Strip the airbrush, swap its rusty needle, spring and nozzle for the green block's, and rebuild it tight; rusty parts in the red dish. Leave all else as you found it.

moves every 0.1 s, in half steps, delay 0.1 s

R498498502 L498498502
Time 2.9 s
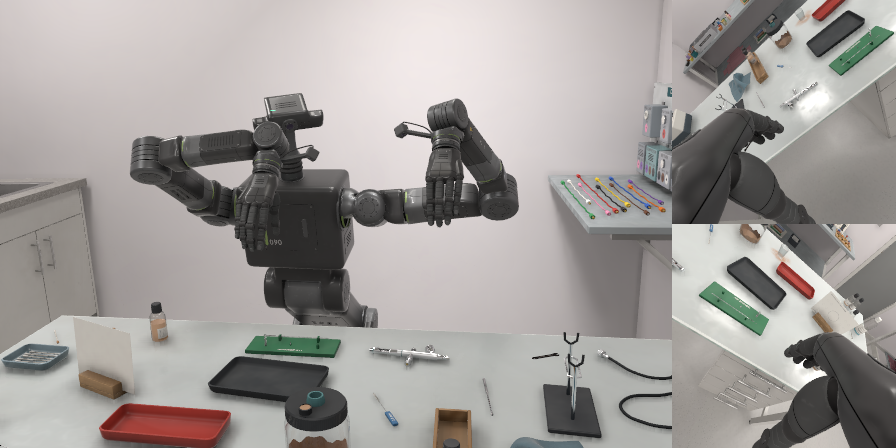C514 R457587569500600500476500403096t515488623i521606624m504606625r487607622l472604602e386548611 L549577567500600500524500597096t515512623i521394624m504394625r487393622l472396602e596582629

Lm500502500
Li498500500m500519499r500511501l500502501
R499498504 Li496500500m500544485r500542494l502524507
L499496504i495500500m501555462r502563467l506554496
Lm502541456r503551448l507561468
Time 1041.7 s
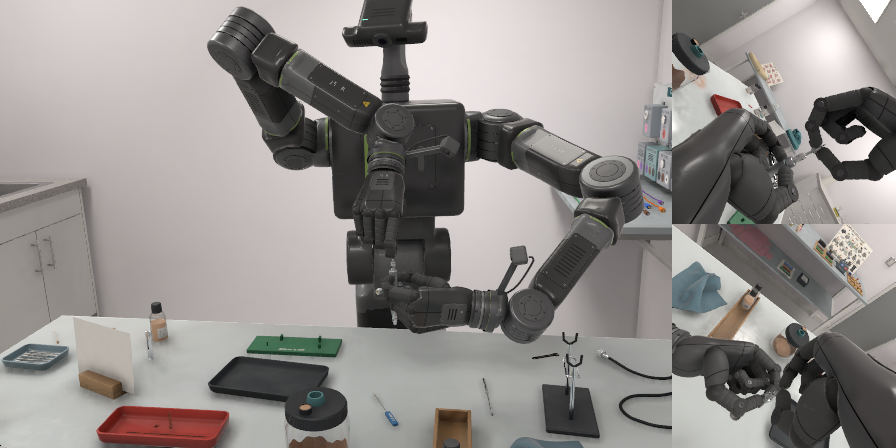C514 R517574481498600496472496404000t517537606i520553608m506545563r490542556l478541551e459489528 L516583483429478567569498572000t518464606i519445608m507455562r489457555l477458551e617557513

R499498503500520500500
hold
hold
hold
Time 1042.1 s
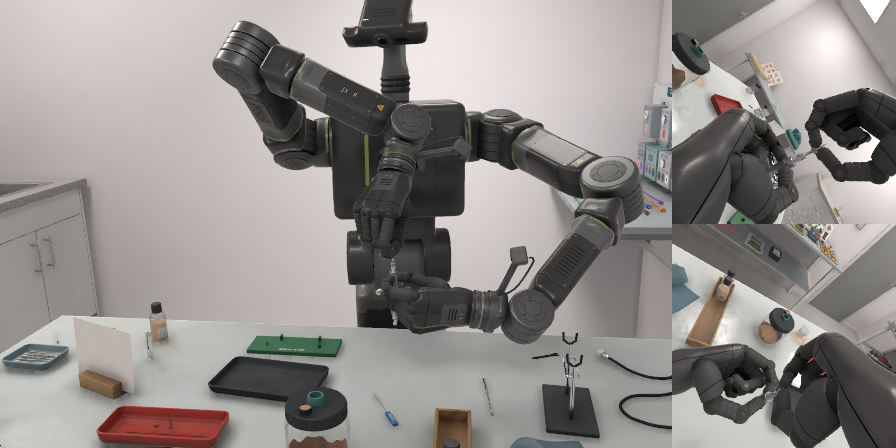C514 R517574481497600497455496411000t517537606i520553608m506545563r490542556l478541551e460494524 L516583483429479567569498572000t518464606i519445608m507455562r489457555l477458551e617557513

hold
R498498501
hold
R498498501
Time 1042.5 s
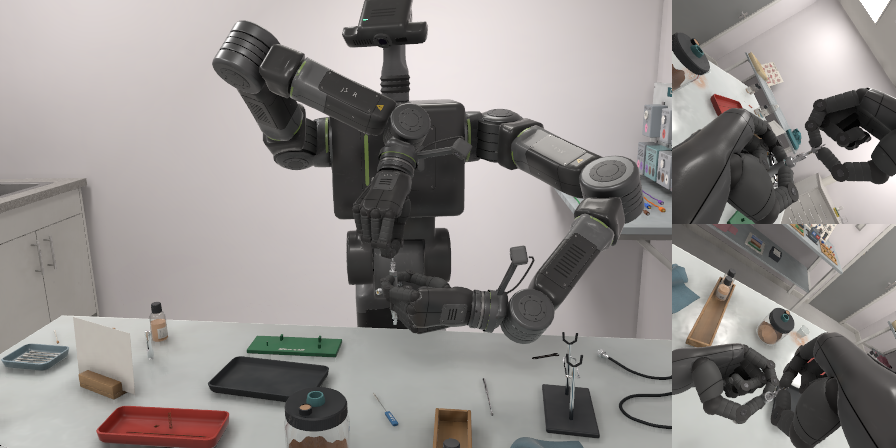C514 R517574481497600497455496411000t517537606i520553608m506545563r490542556l478541551e460494524 L516583483429479567569498572000t518464606i519445608m507455562r489457555l477458551e617557513

hold
hold
R499498503501498502500t501504498r500501499
R501498502503494501500t501502499i500498499
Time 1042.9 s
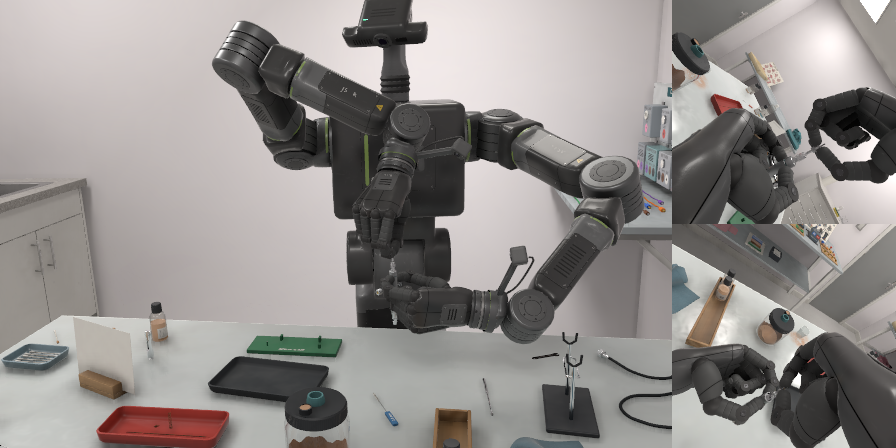C514 R517574481497600497455496411000t517537606i520553608m506545563r490542556l478541551e460494524 L516583483429479567569498572000t518464606i519445608m507455562r489457555l477458551e617557513

R501498502503482501500t500499500i500501500r500499500
R500498500500468500500r500499500
R498498501499444498500t500498500i500502500
R498498501501422497500t500497500i500503500e418516517
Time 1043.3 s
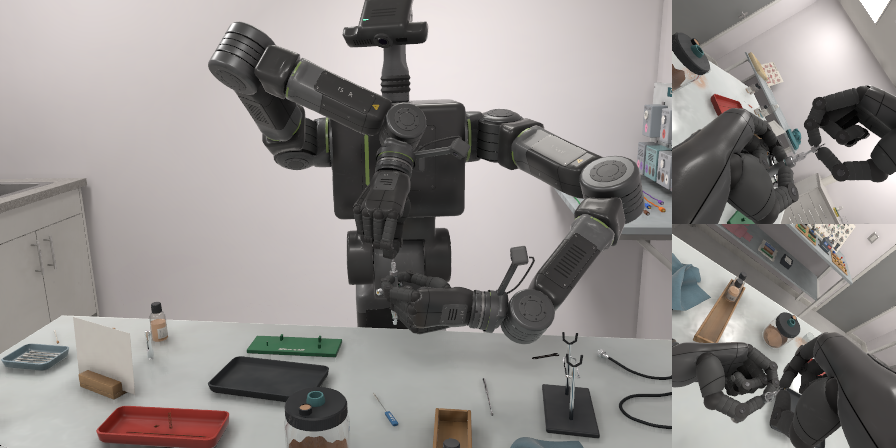C514 R518574480496600498467497406000t517536606i519554608m506545563r490542556l478541551e457494524 L516583483429478567569498572000t518464606i519445608m507455562r489457555l477458551e617557513

R498498501503408497500t500495500i500505500m500500501r500500501
R497498499502400495500t500495500i499507500m500499505r500500503l501498503e405536522
R500498500500408496500t501498500m500498507r500499503l500498505e425528522
R500498500500420496500t501501500m500498508r500499506l500499504
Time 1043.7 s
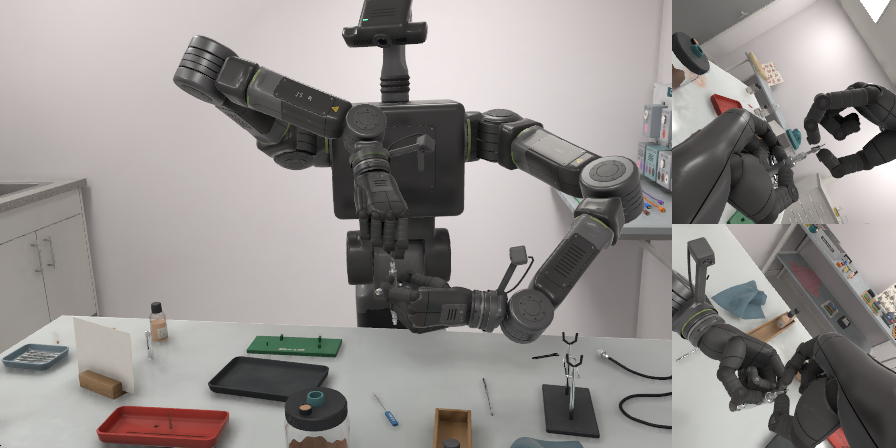C514 R518574480500600498528499404006t517531606i519559608m506545564r490542557l478541552e439500528 L516583483429479567569498572000t518464606i519445608m507455562r489457555l477458551e617557513

R503498501500428496500m500500506l500500502e462530508
R504496500500430496500t500501500l500500502e462554497
R504496500499430498500m500501502r500500502e464588483
R501500502499430498500r500500502l500500502e471602478
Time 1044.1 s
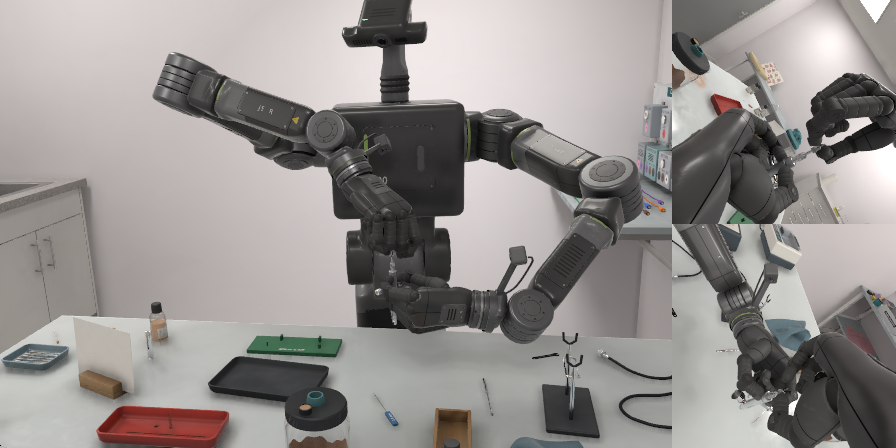C514 R518574480503600500574497432006t518532606i518562608m506543573r491541563l478540556e430506530 L516583483429479567569498572000t518464606i519445608m507455562r489457555l477458551e617557513

R498500501501424497500m500500501
R501500502501418497500r500500502l501500502
R504498505501410497500
R505498507501402497500
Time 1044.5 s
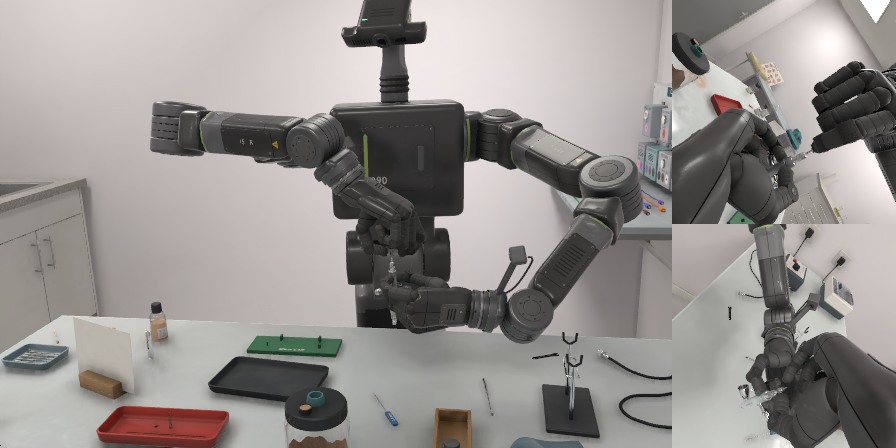C514 R518574480504600503598496479006t518532606i518562608m506544574r491540565l478539558e428525524 L516583483429479567569498572000t518464606i519445608m507455562r489457555l477458551e617557513

R504498505500396496500e581532451
R504500505500392496500
R504498505498390496500
R502498505499392498500e618504465
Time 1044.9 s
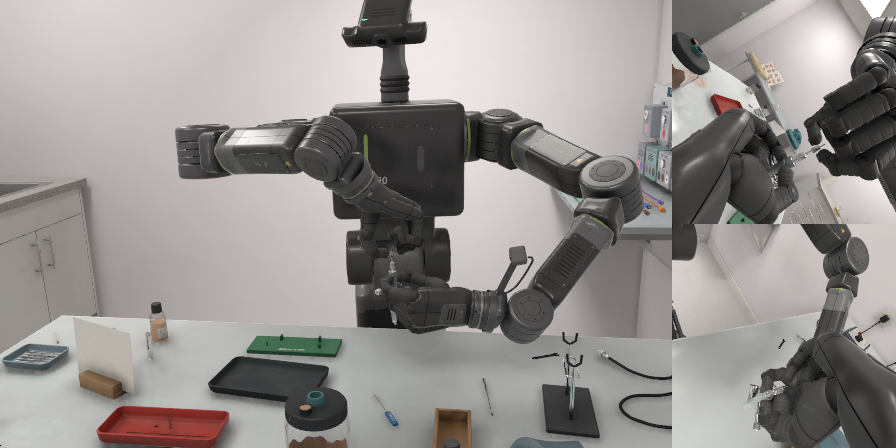C514 R519574480504600506587493549006t518532606i518562608m506544574r491540566l479539559e443533515 L516583483429479567569498572000t518464606i519445608m507455562r489457555l477458551e617557513

R501498506500400500500
R501498506500420500500 Li505520483
R501498506500434500500e577478492
R498498505498442501500e568438501
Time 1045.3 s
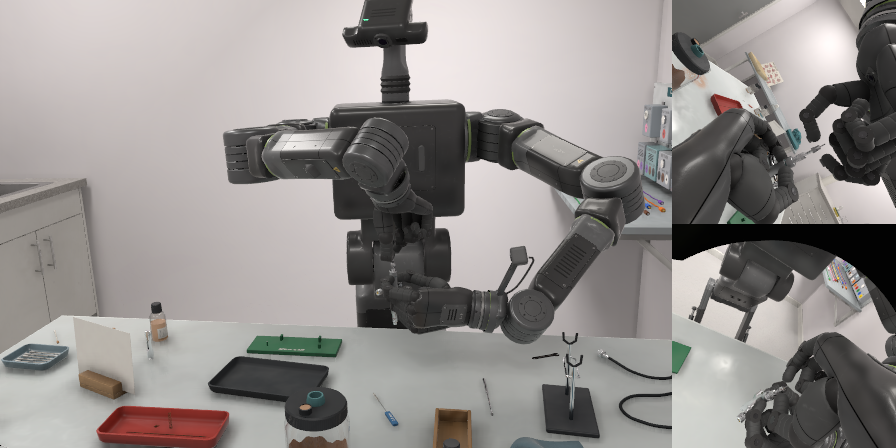C514 R520574481502600510530490595006t518532606i518562608m506544574r491540566l479539559e467533509 L516583483429479567569498572000t518464606i519445608m507455562r489457555l477458551e617557513

R497498503498442501500e576418508
R497496503500442500500e582418518
R497496503499458498500e563444514
hold
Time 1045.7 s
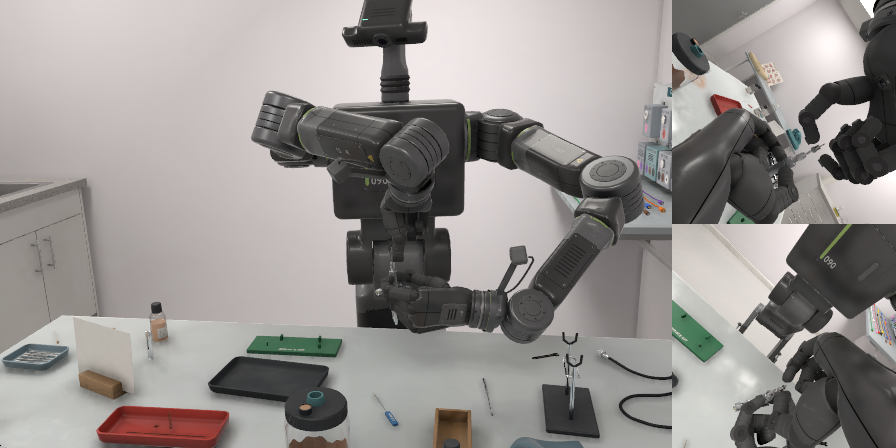C514 R519574482498600510494490599006t518532606i518562608m506544574r491540566l479539559e478520511 L516583483429479567569498572000t518464606i519445608m507455562r489457555l477458551e617557513

hold
hold
hold
hold
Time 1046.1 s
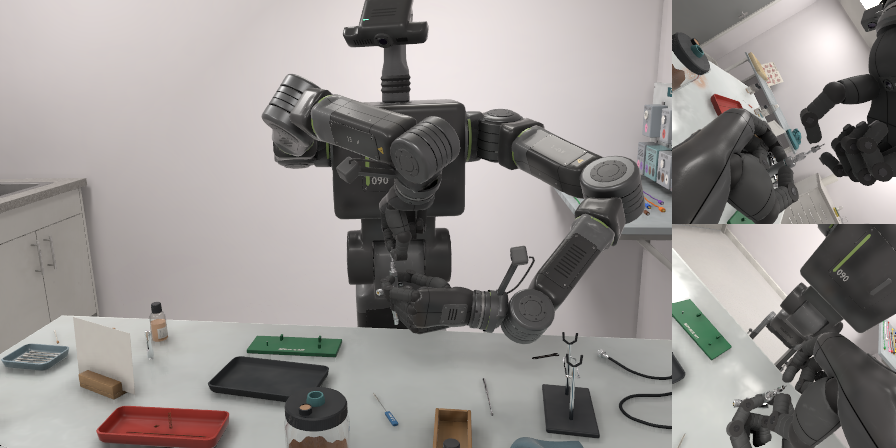C514 R519574481498600509486491599006t518532606i518562608m506544574r491540566l479539559e481517512 L516583483429479567569498572000t518464606i519445608m507455562r489457555l477458551e617557513

hold
R497498503
hold
hold
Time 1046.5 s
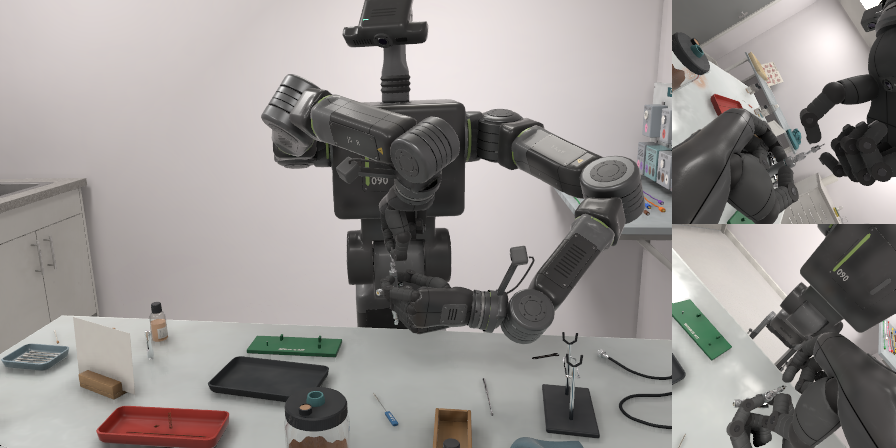C514 R519574482498600509486491599006t518532606i518562608m506544574r491540566l479539559e481517512 L516583483429479567569498572000t518464606i519445608m507455562r489457555l477458551e617557513

hold
R498500505501502497500t500504500i500496500
R498500505500504496500t500505500i500495500
R495498504498506496500i500495500
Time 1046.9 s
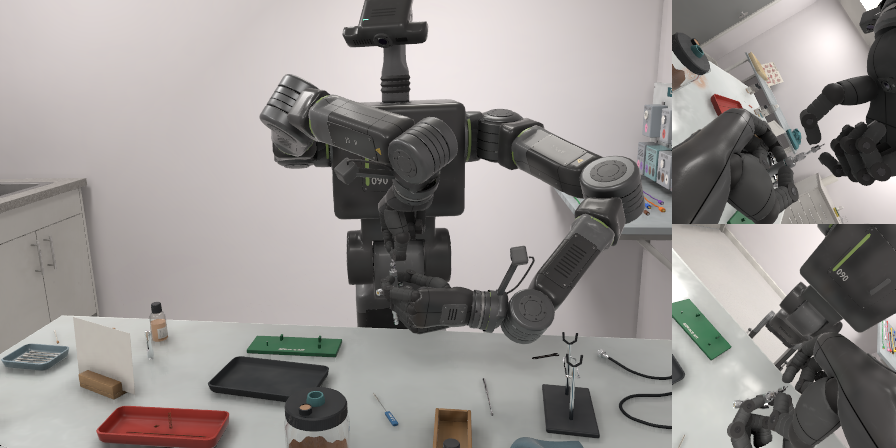C514 R519574482499600509487491599003t518534606i518560608m506544574r491540566l479539559e481517512 L516583483429479567569498572000t518464606i519445608m507455562r489457555l477458551e617557513

R496498502499510498500i501494499e482510499
R497498503500520500500i501494499
R499500503500534500500t500501500i501495500e464520494
R498498501501552502500t500498499i500500499e445530494
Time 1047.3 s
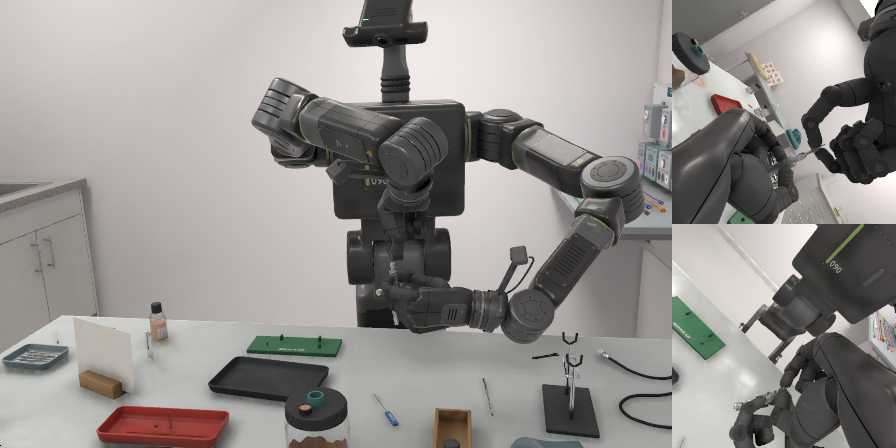C514 R519575482501600509498491600000t518536606i519554608m506544574r491540566l479539559e477518511 L516583483429479567569498572000t518464606i519445608m507455562r489457555l477458551e617557513

R498498501503566501500t500501498i500498498m500500498r499500498l500500499e428538495
R496498500501572502500t500504497i500497497m500500497r500500497l500500497e416536502
R496498502500572500500t501504498m500500497e412530508
R498498501500572500500t501505498i501496498m500500497r500500497
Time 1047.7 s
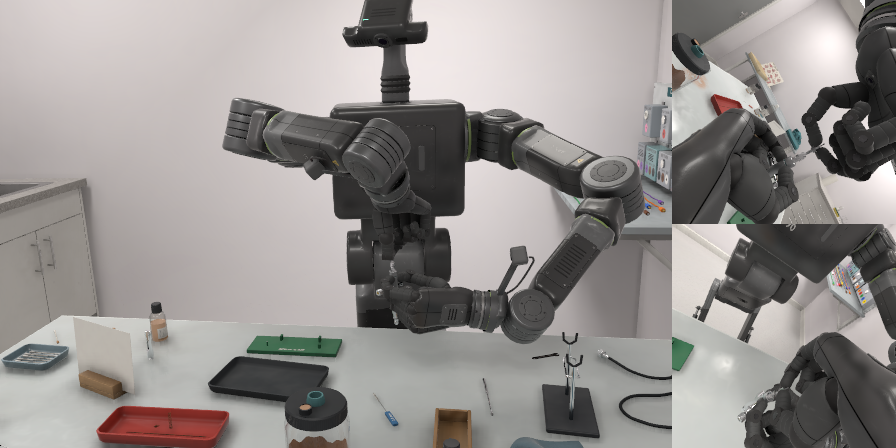C514 R519575481504600508542491590000t517536605i519553607m506544572r490540564l479539557e463524511 L516583483429479567569498572000t518464606i519445608m507455562r489457555l477458551e617557513

R498496501501574502500m500500497r500500497l501501498e417522519
R498498501503574501500m500500497l501501498
R498498501503574501500m500500497r500500497l501501498
R498498501501572502500m500500497l500500498e433486532
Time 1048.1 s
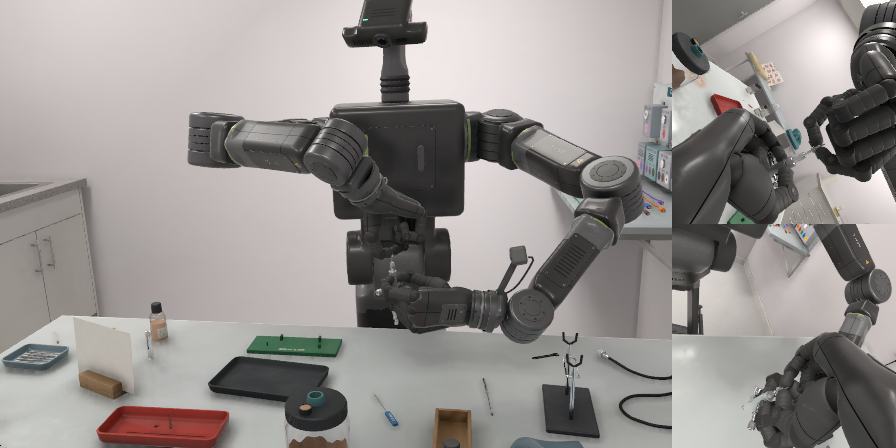C514 R519575481507600506582491556000t518537605i519553607m506544568r490540561l479540555e446528514 L516583483429479567569498572000t518464606i519445608m507455562r489457555l477458551e617557513

R498498501501572502500i501495498m500500497r500501497l500500498
R496498502501572502500e446466537
R498498501501574502500m500500497l500501498
R498498501500574500500m500501498r499501498
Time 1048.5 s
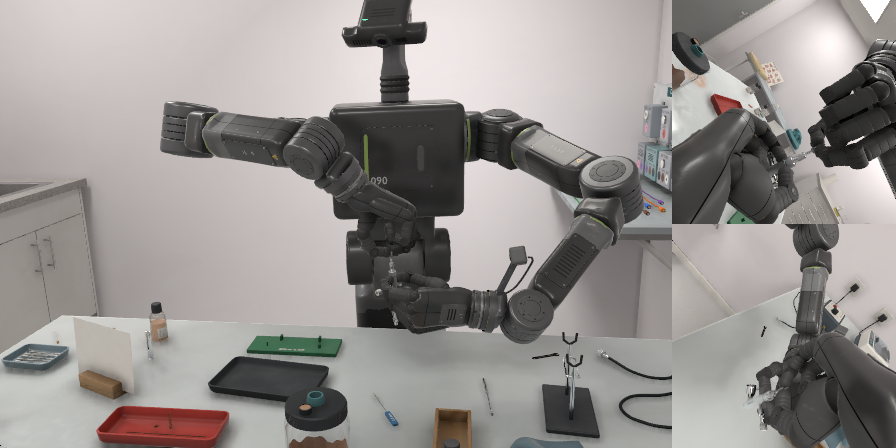C514 R518575480507600503599493508000t518536606i520553608m506544565r491541558l479540552e433524521 L516583483429479567569498572000t518464606i519445608m507455562r489457555l477458551e617557513

R499498503500572500500e480436535
R499500503501574502500
R499498503501572502500e533386536
R502500504501566502500
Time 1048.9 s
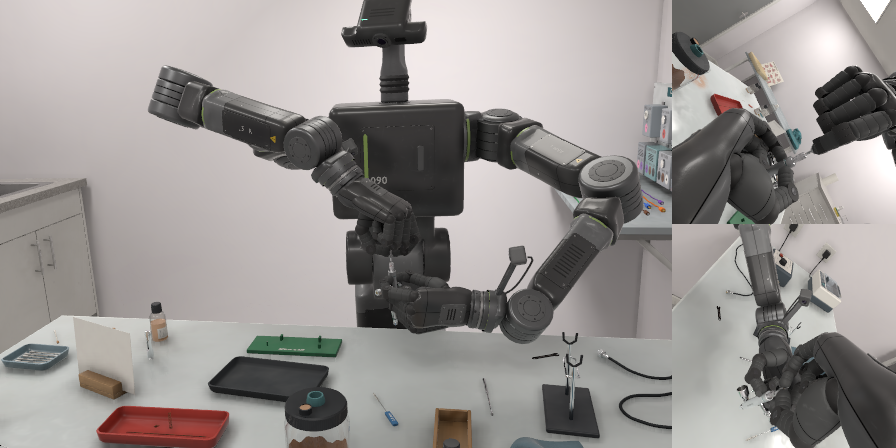C514 R518575480507600500590493457000t518536606i520553608m506545563r490542556l478541551e429510529 L516583483429479567569498572000t518464606i519445608m507455562r489457555l477458551e617557513

R502498504501562502500
R499498503501554502500e619378541
R497498503503546501500e602414534
R497500503503542501500e557460516
